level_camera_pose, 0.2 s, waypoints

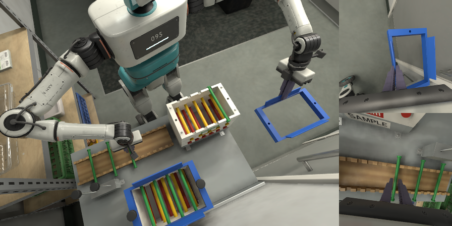R -237 854 149, -15 99 -6, -91 -16 -38, 18. L 498 734 368, 13 94 -32, 36 -34 -87, 5. Base. Camera 912, -4 93 37, 100 4 0
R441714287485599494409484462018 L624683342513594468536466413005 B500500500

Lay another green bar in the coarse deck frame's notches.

R440719287484599494409483462018 L624683342514594468536465414000
